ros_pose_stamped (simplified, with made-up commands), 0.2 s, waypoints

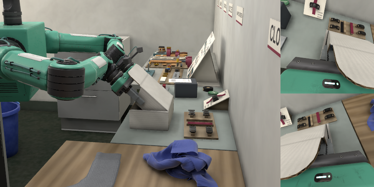R 573 -214 111, 72 -16 -67, -26 -97 -4, 3. L 618 -16 112, 72 -15 -68, -17 -98 4, 3. Base. Camera 512 -1534 513, 4 96 -27, 100 -4 0
right_pose: {position: {x: 0.5731, y: -0.2141, z: 0.1111}, orientation: {x: 0.905, y: -0.127, z: 0.404, w: 0.032}}
right_gripper: {position: 0.0032}
left_pose: {position: {x: 0.6181, y: -0.0159, z: 0.1119}, orientation: {x: 0.914, y: -0.069, z: 0.396, w: 0.054}}
left_gripper: {position: 0.0026}
base: {forward: 0.0000, left: 0.0000, turn_left: 0.000}

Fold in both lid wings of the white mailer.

right_pose: {position: {x: 0.5613, y: -0.2108, z: 0.1210}, orientation: {x: 0.905, y: -0.126, z: 0.405, w: 0.032}}
right_gripper: {position: 0.0136}
left_pose: {position: {x: 0.6178, y: -0.0166, z: 0.1103}, orientation: {x: 0.918, y: -0.073, z: 0.386, w: 0.051}}
left_gripper: {position: 0.0046}
base: {forward: -0.0004, left: -0.0004, turn_left: -0.001}
